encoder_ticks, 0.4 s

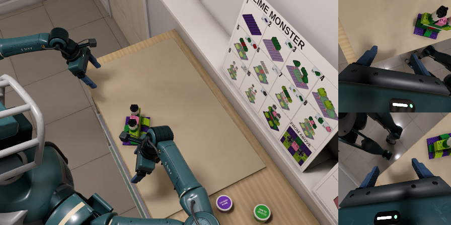R joints 118 58 -113 126 -55 71 -68, 307 -151 164, -25 33 -91, 79 61 0, 90. L joints 93 63 -86 108 -84 71 -8, 485 232 163, 25 -33 -91, -79 -61 0, 90. Torso joints 389. Base. Camera 2 -597 1242, 41 38 -83, 65 -76 -4
3389,2703,757,3486,1420,2860,1276,90,3104,2768,1066,3275,1097,2860,1958,90,389,0,0,2048

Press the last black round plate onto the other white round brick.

3389,2714,754,3493,1416,2866,1272,90,3104,2767,1066,3276,1097,2861,1959,90,389,0,0,2048
